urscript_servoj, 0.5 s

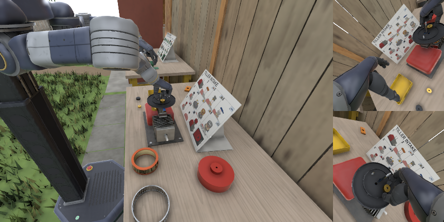R joints 24 94 -112 100 53 -51 75, 503 -25 221, -1 0 -100, 94 33 -1, 15, tips 15 26 124, 15 68 125, 7 44 65, -10 40 58, -22 41 53. L joints 83 96 -90 107 96 -51 -1, 464 310 323, 0 0 -100, -91 42 0, 94, tips 15 7 124, 24 -102 125, 6 -101 125, -10 -40 66, -21 -39 59. Torso joints 633. Base. Camera 380 -688 606, 18 81 -56, 98 -21 1
servoj([0.4250, 1.6492, -1.9526, 1.7385, 0.9166, -0.8956, 1.3136]) # right
rq_move(216) # right
set_thumb([0.015, 0.026, 0.124]) # right
set_index([0.015, 0.068, 0.125]) # right
set_middle([0.007, 0.044, 0.065]) # right
set_ring([-0.010, 0.040, 0.058]) # right
set_little([-0.022, 0.041, 0.053]) # right
servoj([1.4472, 1.6707, -1.5779, 1.8618, 1.6745, -0.8876, -0.0259]) # left
rq_move(6) # left
set_thumb([0.015, 0.007, 0.124]) # left
set_index([0.024, -0.102, 0.125]) # left
set_middle([0.006, -0.101, 0.125]) # left
set_ring([-0.010, -0.040, 0.066]) # left
set_little([-0.021, -0.039, 0.059]) # left
set_torso([0.633])
set_base([0.000, 0.000, 0.0000])

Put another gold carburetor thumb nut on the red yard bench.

servoj([0.0519, 1.5592, -1.8555, 1.4497, 1.0679, -1.6678, 2.2140]) # right
rq_move(228) # right
set_thumb([0.016, 0.030, 0.124]) # right
set_index([0.015, 0.064, 0.126]) # right
set_middle([0.007, 0.044, 0.074]) # right
set_ring([-0.010, 0.040, 0.066]) # right
set_little([-0.022, 0.040, 0.059]) # right
servoj([1.4472, 1.6733, -1.5749, 1.8627, 1.6770, -0.8896, -0.0245]) # left
set_thumb([0.015, 0.008, 0.125]) # left
set_torso([0.631])
